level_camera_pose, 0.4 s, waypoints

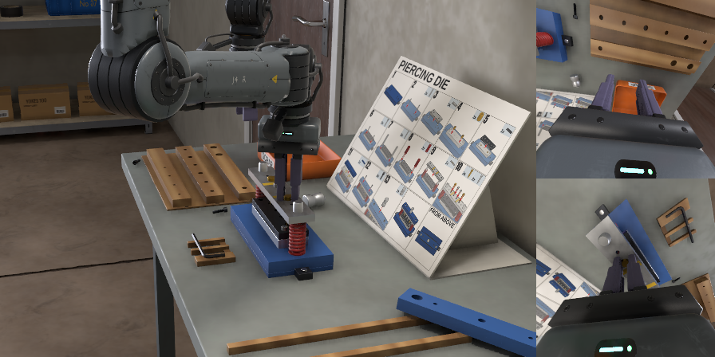R 39 491 1236, 0 100 0, -99 0 14, 12. L -37 450 1566, 0 100 -1, -30 0 96, 40. Base. Camera 605, 0 35 94, 100 -1 0
R510623559500600500401500514012 L491613642500600499470500596040 B500500500

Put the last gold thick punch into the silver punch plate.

R510623559500600500401500514027
